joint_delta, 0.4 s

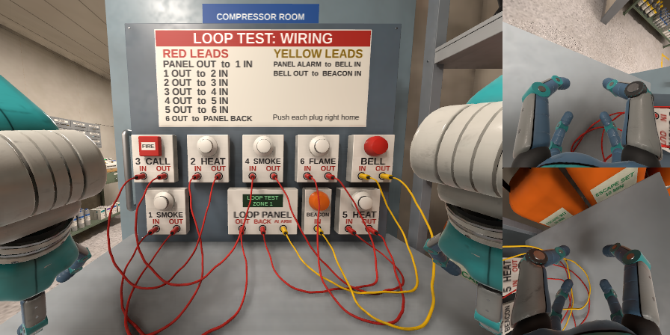R joints 100 54 -110 136 71 -97 -13, 354 -301 128, 29 -58 -77, -34 69 -64, 66, tips 0 -40 123, 40 0 124, 0 40 124, -39 0 123. L joints 101 51 -115 133 69 -91 -13, 366 296 107, 29 56 -78, 35 69 63, 65, tips 0 40 123, 39 0 124, 0 -39 123, -39 0 123. Torso joints 471. Base. Head 0 5. Camera 168 0 289, 100 0 -9, 0 -100 0

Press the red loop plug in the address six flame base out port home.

done
